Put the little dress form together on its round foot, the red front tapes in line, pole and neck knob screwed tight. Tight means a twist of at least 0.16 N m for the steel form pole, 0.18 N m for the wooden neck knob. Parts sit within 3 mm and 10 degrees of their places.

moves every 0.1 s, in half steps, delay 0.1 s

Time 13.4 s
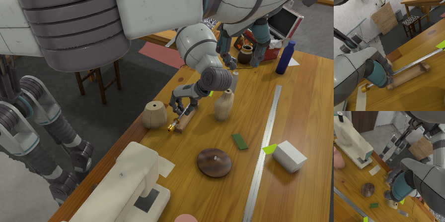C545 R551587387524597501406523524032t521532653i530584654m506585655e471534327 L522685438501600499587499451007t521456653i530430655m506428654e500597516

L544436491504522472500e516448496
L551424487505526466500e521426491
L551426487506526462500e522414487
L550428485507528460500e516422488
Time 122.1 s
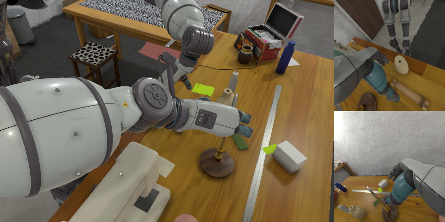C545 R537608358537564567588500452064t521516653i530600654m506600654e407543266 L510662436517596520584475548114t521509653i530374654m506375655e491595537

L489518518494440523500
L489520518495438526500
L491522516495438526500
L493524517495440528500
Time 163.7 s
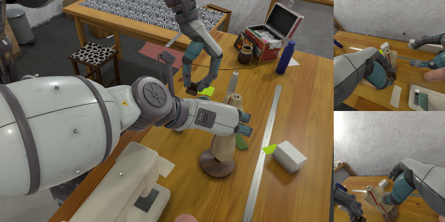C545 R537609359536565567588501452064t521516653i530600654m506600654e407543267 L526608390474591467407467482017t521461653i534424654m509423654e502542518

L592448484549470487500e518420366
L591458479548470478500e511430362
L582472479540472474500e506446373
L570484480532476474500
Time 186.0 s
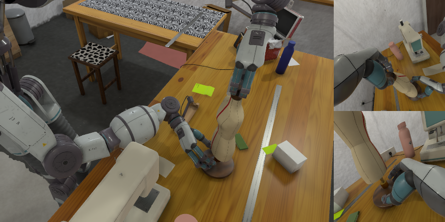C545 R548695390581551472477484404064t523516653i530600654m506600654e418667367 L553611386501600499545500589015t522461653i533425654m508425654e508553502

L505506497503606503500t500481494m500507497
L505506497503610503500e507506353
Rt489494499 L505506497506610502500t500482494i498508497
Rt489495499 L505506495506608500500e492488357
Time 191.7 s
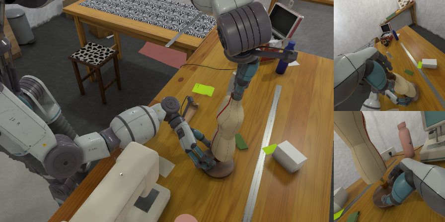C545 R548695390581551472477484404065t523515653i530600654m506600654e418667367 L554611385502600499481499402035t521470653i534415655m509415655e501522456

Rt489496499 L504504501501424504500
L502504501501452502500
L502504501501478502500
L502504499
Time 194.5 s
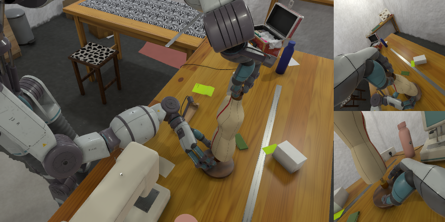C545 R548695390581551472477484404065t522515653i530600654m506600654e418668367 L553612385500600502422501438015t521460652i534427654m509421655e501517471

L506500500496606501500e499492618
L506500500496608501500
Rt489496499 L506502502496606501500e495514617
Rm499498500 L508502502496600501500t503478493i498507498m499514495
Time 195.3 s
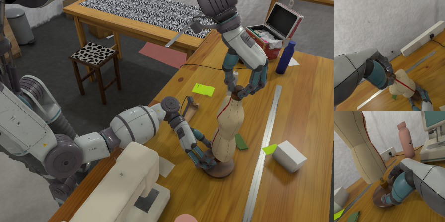C545 R548695390581551472477484404064t522516654i530600654m506601655e418668367 L553612386501600501420500561016t522460653i534427654m509421655e500521506

L509502498497560503500t501482494e506544531
Rt489495499 L508502500496558505500t501481494e509546521
Rm498497499 L509502498498556506500e508548515
L509502498499558504500t500481494e514566508
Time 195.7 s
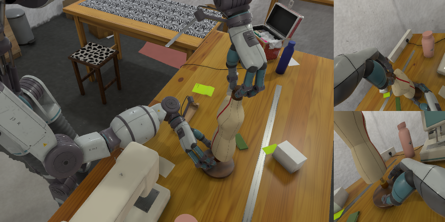C545 R548695390581551471476484404064t522516653i530600654m506601655e418667367 L553612386501600500459500591016t523461653i534427654m509422655e501530513

L507502498499562504500i498505498e519582499
L507502498499564504500
L507500498499566504500e519570470
L507500498501576504500
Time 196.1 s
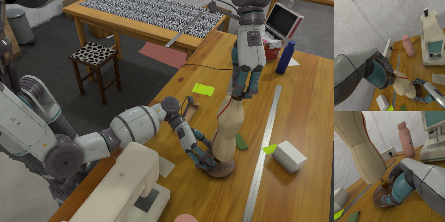C545 R548695390581551472477484404064t523516653i530600654m506601654e418668367 L553612386502600500498501600016t523460653i533427654m509422655e504542513

L507500496503586505500e521552423
Rm499497500 L505500495503594505500
L505500495503602505500e519526377
L505500495503606503500
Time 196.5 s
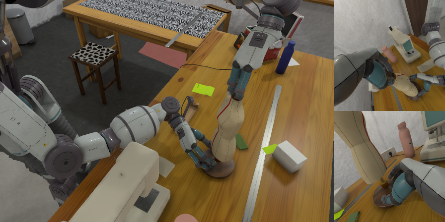C545 R548695390581551472477484404064t523516653i530600654m506601654e418668367 L554612386501600499565500576016t523460653i533426654m509421655e509555494

L505500495503608503500t499481494i499507498e504502350
L504500495506608502500
Rt489496499 L504500495506608500500e488486356
L502502494506598500500e483476379
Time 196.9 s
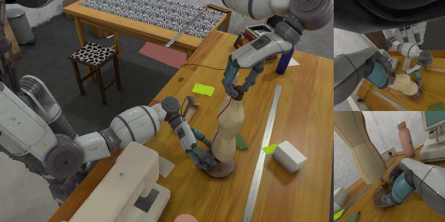C545 R548695390581551472476484404065t523516653i530600654m506601654e418667367 L554612386500600498600500507016t523459653i534426654m509420655e509555466

Rt489496500m498497501 L502502494506582500500t498483494e480448405
L502502494506572500500e477430423
L501500496504566499500e480430438
Rt489496499 L501500496504558499500e483446456
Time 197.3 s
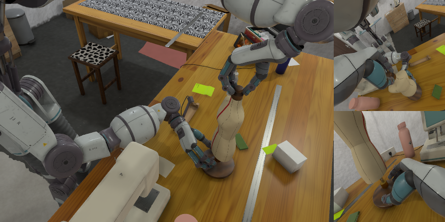C545 R548695390581551471476484404064t523516654i530600654m506601655e418667367 L554612386499600499591500458016t523460653i534426654m509421655e506547453

Rm498497500 L503500497504540499500
L503500497502520499500
Lt499481494m499513495
hold
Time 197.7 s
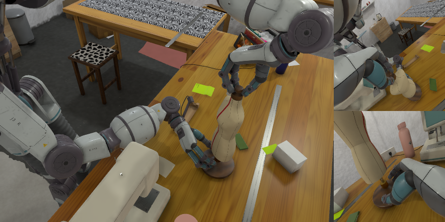C545 R548695390581551471476484404064t523516654i530600654m506601655e418668367 L554612386499600500578501437016t522460653i534426654m509420655e504540448

Rt489495499m498497499 Lt499482494
L501500496501498498500t499492498i499503499m500506498
Lt501500500i500499500m501500500
L501500498500496500500t500501500m500499500
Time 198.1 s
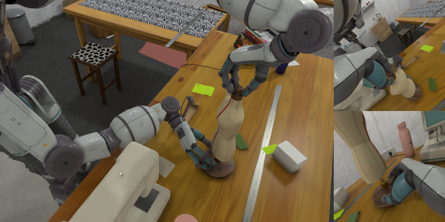C545 R548695390581551472477484404064t523516654i530600654m506601654e418668367 L554612386500600500578500437017t522460653i534425655m509420655e504540448

L501500498500494500500m500499500
L502502499500482500500t500501500i500500499m500498500
L502502499500462500500t500501500i500499500m500498500e502506507
Rt489495498 L502504501500436500500t500505500i500495500m500495500
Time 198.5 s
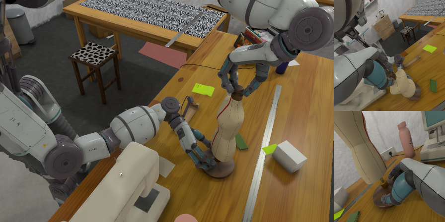C545 R548695390581551472477484404064t523516654i530600654m506600654e418668367 L554612386500600500586500449022t522462653i534423654m509418655e504541449

L504502501500410500500t499509500i499490500m500495500e515508552
L503504503499396502500t499507500i499490499m500497499
L503502503497392503500t499503500i500496500
L503500503496390501500
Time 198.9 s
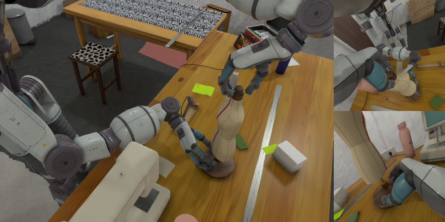C545 R548695389581551472477484404065t523515653i530600654m506600654e418667367 L554612386501600502599499517036t521470653i533413654m509414654e507542464

L503500503496390501500
Rt489496500m498497501 L501498502496390501500i500501500e496474642
L500500500495390503500e484456633
L500500500494392500500
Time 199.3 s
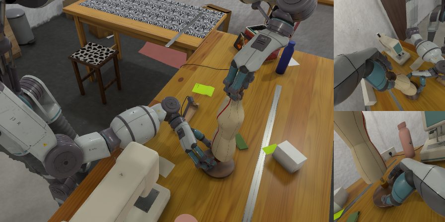C545 R548695390581551471476484404065t523516653i530600654m506601654e418667367 L554612386500600503565498576035t521470653i534414655m509414654e508539484

Rt489496499 L501504498494394498500e468426593
L502502499494400498500e462402556
L501500496496410499500
L501504496498418499500e449366467
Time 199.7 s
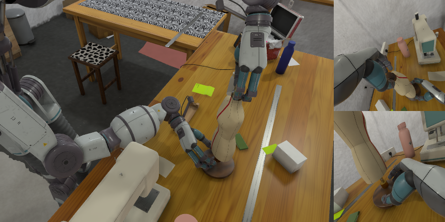C545 R548695390581551471476483404064t523516653i530600654m506600655e418667367 L553612386499600501488499599035t521470653i534414655m509414654e500516501

L502504499498436499500
L504502501499454498500
L505504504499466498500
L505502504501470498500e471448455
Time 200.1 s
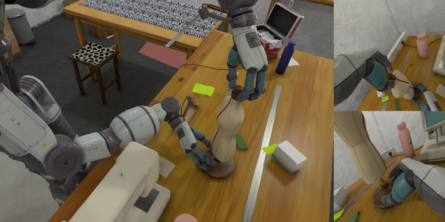C545 R548695390581551471476484404065t523515653i530600654m506600655e418668367 L553612385499600499453500588035t521470653i534414655m509414654e491496490

Rm499498499 L506502502502470499500e482470476
L504502499501470498500e487480486
L504506499500470500500e491486487
Rt488497500 L504502499500468500500e493488481
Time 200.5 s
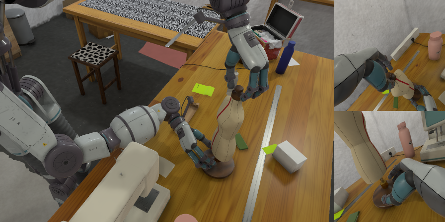C545 R548695390581551472477484404064t523516653i530600654m506601654e418667367 L553612386500600499437500578035t521470653i534414655m509414654e488492487

L505500497501464498500e488482474
Rm498497500 L504504499501460498500e491486473
L504502499500460500500e496494484
Rt488495498 L504500499500460500500e505508495
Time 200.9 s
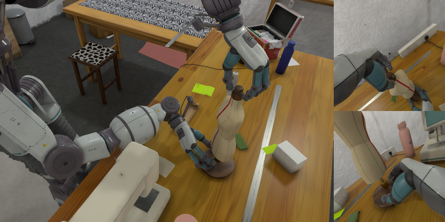C545 R548695390581551472477484404064t523516654i530600654m506601654e418668367 L553612385500600499417500556035t521470653i534414655m509414654e487489483

L504502499500454500500e514520502
L504504499500432500500e517524482
L504508499502412501500e518526457
L504502495502404501500e529546454
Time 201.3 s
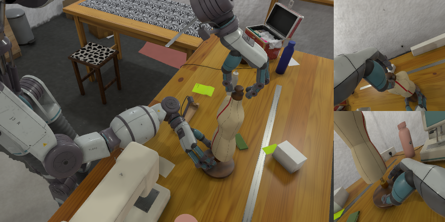C545 R548695390581551472477484404064t523516653i530600654m506601654e418667367 L554612386500600498402500520035t521470653i534414655m509414654e489493482

Rm498496500 L502498494502402499500e544576460
L500508500502398501500e555602459
L503506503501394502500e537582433
L504506501503392503500
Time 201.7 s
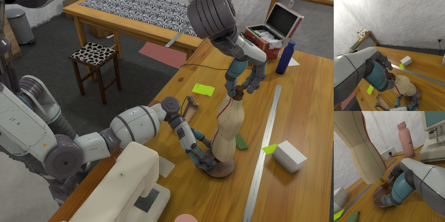C545 R548695390581551471476484404064t523516653i530600654m506601654e418668367 L554612386501600498419500441035t521470653i534414655m509414654e499511471

L502502494503392503500e505544400
L500506494503390503500
L501506496501392502500e504556418
L502506501501408504500
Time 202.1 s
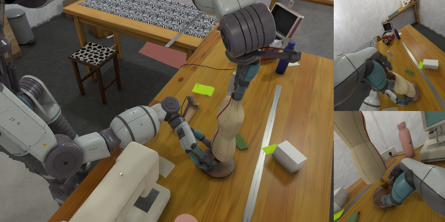C545 R548695389581551471476484404065t522515653i530600654m506600654e418667367 L554612385502600499485500401035t521470653i534414655m509414654e500521454

L502504501501430504500
Rt489497499 L502504501501456504500
L502504499501482502500
Rt488497499
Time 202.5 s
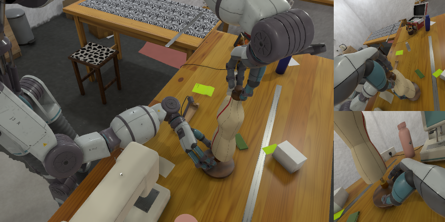C545 R548695390581551471476484404065t522515653i530600654m506600654e418667367 L554612386501600500520500402035t521470653i534414655m509414654e500527449

Rt489498500 L502504499
Li500501500
Lt500496500i500504500m500504500
Rm499497500 L504504499500502500500t500493500i500507500m500507500
L504504499500504500500t500490500i500510500m500510500
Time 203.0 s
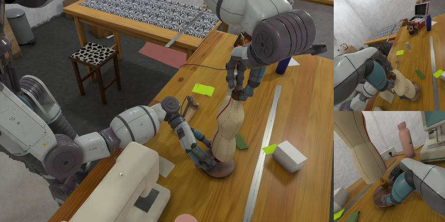C545 R548695390581551472477484404064t523516654i530600654m506601655e418667367 L554612385501600500520500402031t521468653i534417655m509416654e500527448

L504502501500504500500t500497500i500505500m500505500
Rt488496499 L504502501500506500500t500497500i500505500m500499500
L504502499500508500500t501496499i499503499m500503498
L504502499499522502500t502485496i499507498m500508497e496482505
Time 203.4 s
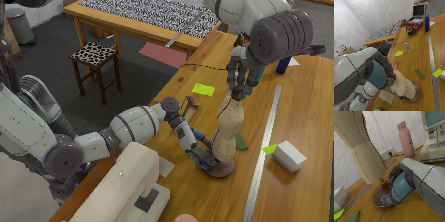C545 R548695390581551472477484404064t523516654i530600654m506601655e418667367 L554612386501600501516500401020t521462653i534424655m509421655e500526449

L504504499500540500500t502483495i499507497m499510497
L504502499500566500500i499508498m499511497
Rt488496498 L504502499500590500500t501483495m500511496e495452555
L504504501500604500500t501481494i498509497m500512495e506468585
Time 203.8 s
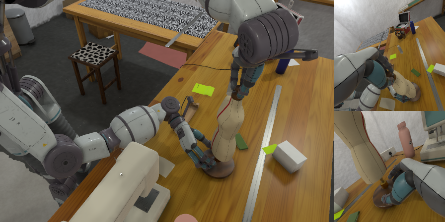C545 R548695390581551472477484404064t523516654i530600654m506600655e418667367 L554612385500600501479501402016t522460653i534426654m508421655e500519455

L502504501498608499500t502478493m500513495e517498611
L504502501498608499500e519512626
L506502502496608499500t502479493
Rm498497500 L506502502496606501500t502480494m500512495e500498620
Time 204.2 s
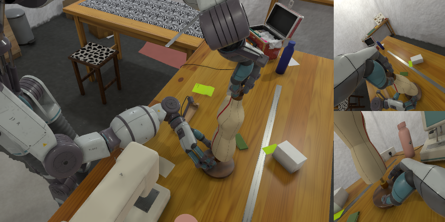C545 R548695390581551471476484404065t523515653i530600654m506600654e418668367 L554612385500600502416501446016t521461653i533427654m508422655e502519478

L506502500496606501500t502480494i499507498
L506502500496604501500e494512614
L506502502495602503500t502481494i499506498m500511495
Rt489497499 L506502502495592503500t501482494i499505498e494528590
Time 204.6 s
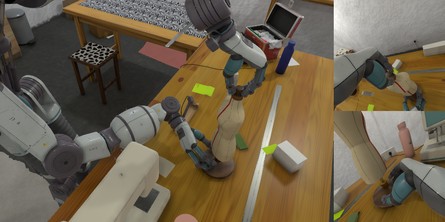C545 R548695390581551471476484404065t522515653i530600654m506600655e418667367 L553612385501600502402501520016t521461653i534427654m509422655e501520500

L508502500495578503500t501483495m500510496
L508502500497568503500
L508502500497564503500e500532539
Rt489497500 L508502500497562503500e504540530
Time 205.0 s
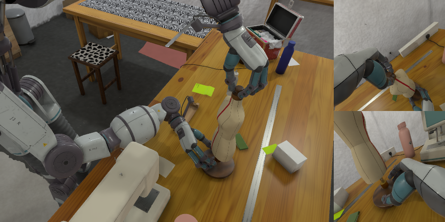C545 R548695390581551471476484404065t522515653i530600654m506601655e418667367 L553612386501600501428500569016t522461653i534427654m509422655e501526511

L507502498497560503500e510560525
L507502498497558503500e516594523
L506502500499560504500e517604513
L508502500498564506500
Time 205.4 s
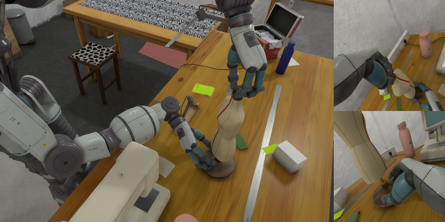C545 R548695390581551472477484404064t523516654i530600654m506601655e418668367 L553612386502600500464501593016t522461653i534427654m509422655e503542515

L507502498500566506500
L505502497501570504500
L507502498501580504500e516548440
Rt489496498 L506502500501588504500
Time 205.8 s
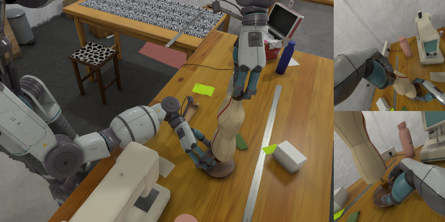C545 R548695390581551472477484404064t522516654i530600654m506601655e418667367 L553612386502600499514500599016t523461653i534427654m509422655e507555508

Rm498496499 L507502498503596505500
L505502497503604503500t498484495i499505498e517516370
Rt489496499 L505502495503608503500
L505502495506608502500e504490350
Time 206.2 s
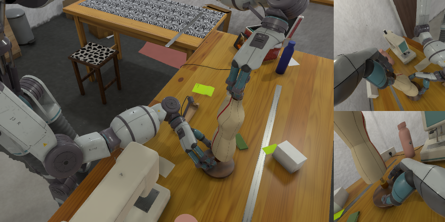C545 R548695390581551471476484404065t522515653i530600654m506600654e418667367 L554612386501600498575500566016t523460653i534426654m509421655e510560485

L504502495506608502500m499512495
L503502497506606500500t498483494i498507498e488478364
L504502495506592500500e483454388
Rm499497500 L504502495506576500500e479428411
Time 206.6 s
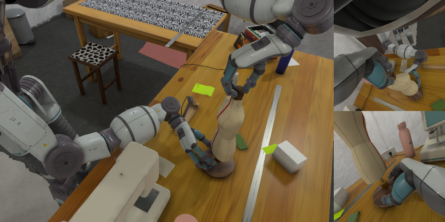C545 R548695390581551472477484404065t522515653i530600654m505600654e418667367 L554612386500600497600500495016t522460653i534426654m509421655e508555460

Rt489497500 L503502497507568498500t499482494m500513494e478422428
L503500497505562497500e479432442
L503500497504556499500t499481494i499507498e483448458
L503500497502540499500m499514494
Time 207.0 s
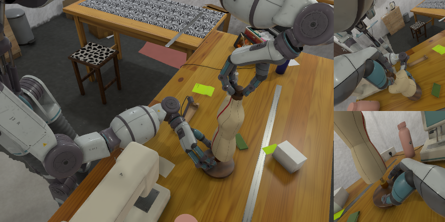C545 R548695390581551472477484404064t523516654i530600654m506601654e418667367 L554613386499600499586500449016t522460653i534426654m509421655e504542449

L502500499502520499500
hold
hold
Rt488496498 Lt498488496i499504499m500510495
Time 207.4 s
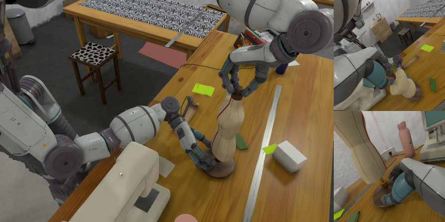C545 R548695390581551472477484404064t523516654i530600654m506601654e418668367 L554613386499600500578501437016t522460653i534426654m508421655e504540448

hold
Lt498491497i499503499m500507497
Rm498496500 L502500499501498498500t500497499i500501499m500502499
Lt501500500i500499500m500499500
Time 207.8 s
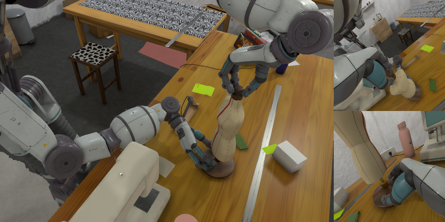C545 R548695390581551472476484404065t523515653i530600654m506600654e418668367 L554613386499600501578501438017t521461653i534426654m508421655e504540448

L502500499500496500500
L502502499500492500500t500501500m500499500
Rm498497500 L502504499500474500500i500500499m500498500e501504504
L502504499500450500500t500503500i500497500m500496500
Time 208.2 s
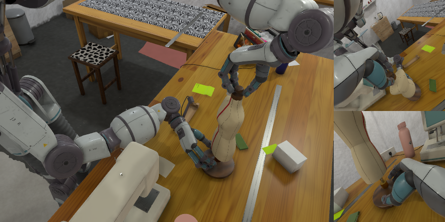C545 R548695390581551471476484404065t523515653i530600654m506600654e418667367 L554612386500600501581500442020t522462653i534424655m509420655e504541448

L504502501498422499500t500508500i500491500m500494500e514508541
Rm498497500 L503504503498402501500i499490500
Rt489498500 L505502504498394501500t500504500i499493500m500498500e519498598
L503502503497392503500i500498500e518504623
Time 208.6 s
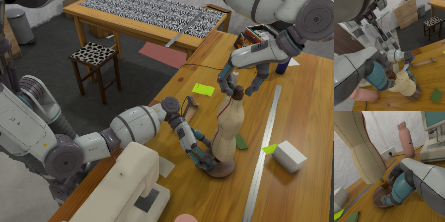C545 R548695390581551471476484404065t523515653i530600654m506600654e418667367 L554612386501600501600499497035t522469653i534414654m509414655e507542461

L501500502498390501500i500501500
L501502502496390501500e503484646
L502498501496390501500
L501498498494390500500e482454626
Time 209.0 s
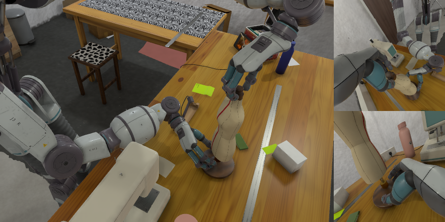C545 R548695390581551472477484404064t523516654i530600654m506601655e418668367 L554613386500600503572498569035t522469653i534414654m509414655e508538488

L501502498494392500500e471432604
L501502498494396498500
L501504498496406499500e459394536
L499504498496414499500
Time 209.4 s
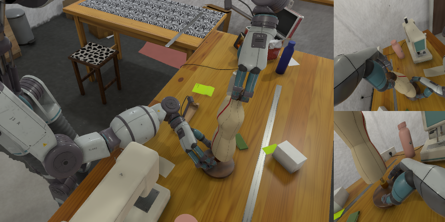C545 R548695390581551472477484404064t523516654i530600654m506601655e418667367 L554612386499600502512498599035t522469653i534414654m509414655e503526501

Rt488496498 L501502496498426499500e447364452
L502504499499446498500
L504504501499464498500
L505504504501470498500e469442454
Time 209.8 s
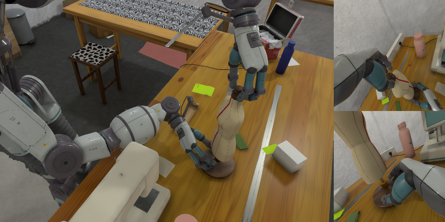C545 R548695389581551472477484404065t523515653i530600654m506600654e418667367 L553612385499600500458500591035t522469653i534414654m509414655e492498492

L505502504502470499500e478460461
L504502501502470499500e483472479
Rt488498499 L502502499501472498500e487480486
L502506499500470500500e491486487
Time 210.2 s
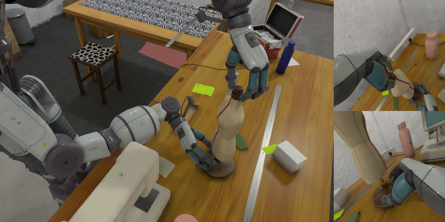C545 R548695390581551471476484404065t522515653i530600654m505600654e418667367 L554612386499600500441500581035t522469653i534414654m509414655e489493487

Rm498497500 L507498498501466498500e488482482
L504502499501462498500e492482477
Rt489498500 L504504499500460500500e494490478
L504502499500460500500e499500487
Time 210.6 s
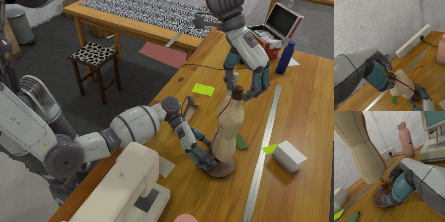C545 R548695390581551471476484404065t523516653i530600654m506601654e418668367 L553612386500600499422500562035t522469653i534414654m509414655e487490483

L505502497501460498500e509512498
Rt488498499 L505498497501446498500e512518493
L502514501501424502500
L505498497500408500500e518528457
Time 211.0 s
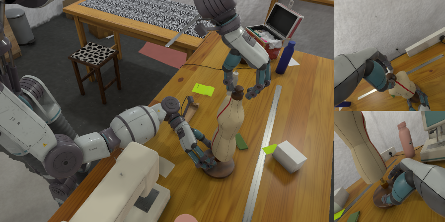C545 R548695390581551472477484404064t523516654i530600654m506601655e418667367 L553613386500600499405500530035t522469653i534414654m509414655e489492480

Rt489497499 L502504494502402501500e542568468
L502508499502398501500e557600472
L504506501502396501500e553606459
L504506501501392502500
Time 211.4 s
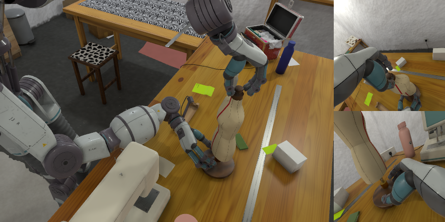C545 R548695390581551472477484404064t522516654i530600654m506600655e418667367 L554612385501600498408500460035t522469653i534414654m509414655e498510474

L501506498503392503500
Rt489496498 L499504496503392503500
L499506496503390505500e505556412
Rt489497499 L502506499501396504500
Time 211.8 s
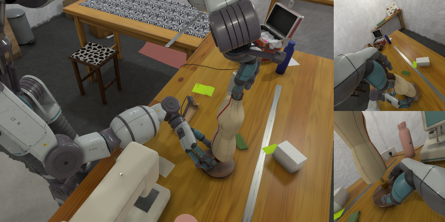C545 R548695390581551472477484404065t522515653i530600654m506600654e418667367 L554612385502600499464500407035t522469653i534414654m509414655e501521457

L502506501503416505500
L502506501503440505500
L500504500501468502500e500518479
L501504498
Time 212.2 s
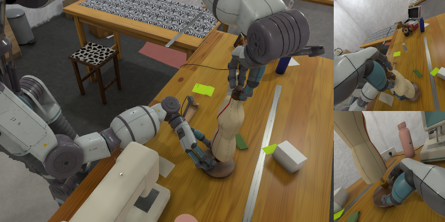C545 R548695390581551472477484404064t522516653i530600654m506600655e418668367 L554612386501600500515500401035t522469653i534414654m509414655e502528450

hold
hold
L504504501499500502500
Rm498498499 Lt500501500
